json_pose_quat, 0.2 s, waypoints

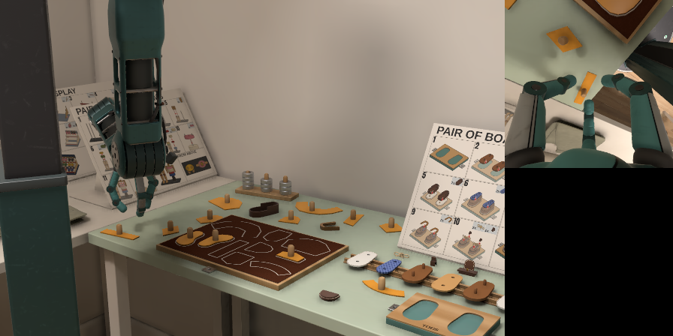R 114 334 839, 0 -1 -100, -83 -56 0, 46, tips 0 -31 153, 27 16 153, -27 16 152. Base. Camera -130 -1195 1349, 32 91 -27, 94 -33 -1
{"arm": {"position": [0.114, 0.334, 0.839], "rotation": [0.001, 0.882, -0.471, 0.003], "gripper": 0.046, "thumb": [0.000, -0.031, 0.153], "index": [0.027, 0.016, 0.153], "middle": [-0.027, 0.016, 0.152]}, "base": [0.000, 0.000, 0.000]}

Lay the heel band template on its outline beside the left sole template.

{"arm": {"position": [0.083, 0.360, 0.826], "rotation": [-0.002, 0.937, -0.348, 0.000]}}
